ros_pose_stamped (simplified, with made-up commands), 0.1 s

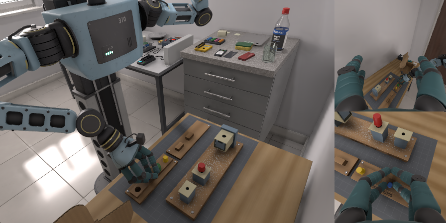R 452 -236 42, 56 26 -79, 42 -91 0, 0, tips 18 -6 131, 19 10 131, -19 12 131, -19 -14 131. L 342 116 515, 60 -79 -9, -80 -61 4, 112, tips 19 66 131, 19 -66 131, -19 -66 131, -19 66 131. Base. Camera 748 -482 534, -53 61 -59, 79 61 -7
right_pose: {position: {x: 0.4517, y: -0.2363, z: 0.0424}, orientation: {x: -0.923, y: -0.202, z: -0.319, w: 0.072}}
right_gripper: {position: 0.0000}
right_thumb: {thumb_x: 0.0184, thumb_y: -0.0064, thumb_z: 0.1312}
right_index: {index_x: 0.0186, index_y: 0.0095, index_z: 0.1308}
right_middle: {middle_x: -0.0186, middle_y: 0.0125, middle_z: 0.1310}
right_ring: {ring_x: -0.0186, ring_y: -0.0143, ring_z: 0.1312}
left_pose: {position: {x: 0.3423, y: 0.1160, z: 0.5146}, orientation: {x: 0.667, y: -0.317, z: 0.598, w: 0.311}}
left_gripper: {position: 0.1117}
left_thumb: {thumb_x: 0.0186, thumb_y: 0.0661, thumb_z: 0.1310}
left_index: {index_x: 0.0186, index_y: -0.0662, index_z: 0.1310}
left_middle: {middle_x: -0.0186, middle_y: -0.0662, middle_z: 0.1310}
left_ring: {ring_x: -0.0186, ring_y: 0.0662, ring_z: 0.1310}
base: {forward: 0.0000, left: 0.0000, turn_left: 0.000}

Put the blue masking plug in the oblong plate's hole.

right_pose: {position: {x: 0.4522, y: -0.2358, z: 0.0436}, orientation: {x: -0.923, y: -0.202, z: -0.319, w: 0.072}}
right_thumb: {thumb_x: 0.0184, thumb_y: -0.0043, thumb_z: 0.1312}
right_index: {index_x: 0.0186, index_y: 0.0051, index_z: 0.1308}
right_middle: {middle_x: -0.0186, middle_y: 0.0122, middle_z: 0.1305}
right_ring: {ring_x: -0.0186, ring_y: -0.0144, ring_z: 0.1310}
left_pose: {position: {x: 0.3424, y: 0.1161, z: 0.5146}, orientation: {x: 0.667, y: -0.317, z: 0.598, w: 0.311}}
